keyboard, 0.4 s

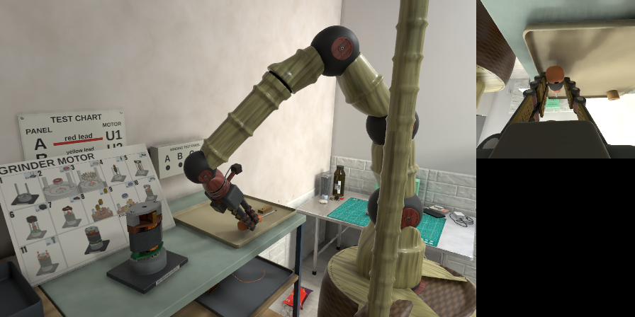R 27 389 847, 43 74 51, -77 1 64, 32. Camera 440, 0 22 97, 100 0 0

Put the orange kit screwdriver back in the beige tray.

> f6 x12
